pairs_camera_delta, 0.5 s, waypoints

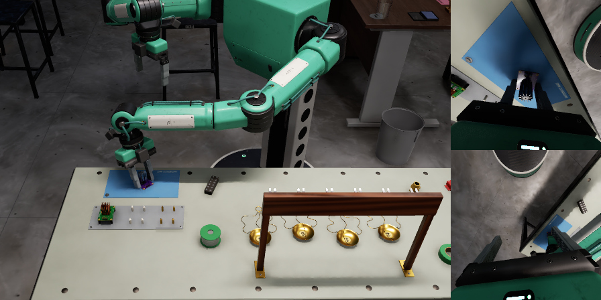R -224 -232 1434, -3 78 62, 73 44 -52, 110. L -248 91 1428, 17 88 45, 70 -43 57, 39. Camera 1784, 3 -78 -62

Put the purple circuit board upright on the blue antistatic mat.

R: position x=+0 y=+0 z=+0 rotation rx=+0.1 ry=+0.0 rz=+0.0 | L: position x=+0 y=+0 z=-3 rotation rx=-0.1 ry=-0.2 rz=+0.2 grip=+25
